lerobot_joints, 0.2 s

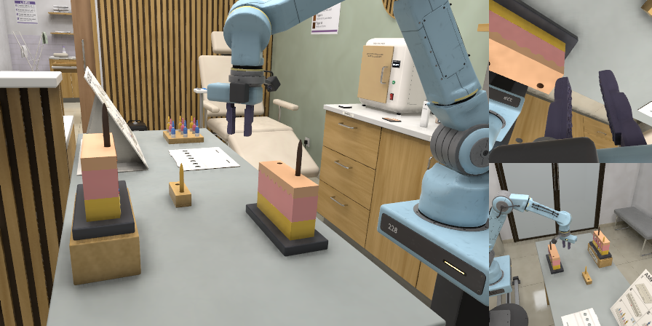R joints 12 25 3 93 -22 73 -74, 565 -85 197, 0 0 -100, 71 -70 0, 25. Torso joints 504. Camera 832 620 360, -34 -89 -30, -94 35 3
{"j1.pos": 11.7, "j2.pos": 25.3, "j3.pos": 3.1, "j4.pos": 92.6, "j5.pos": -22.1, "j6.pos": 73.4, "j7.pos": -73.8, "grip.pos": 35, "t1.pos": 503.6}

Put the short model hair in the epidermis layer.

{"j1.pos": 14.7, "j2.pos": 32.5, "j3.pos": 2.6, "j4.pos": 85.1, "j5.pos": -22.2, "j6.pos": 73.3, "j7.pos": -77.3, "grip.pos": 35, "t1.pos": 503.5}
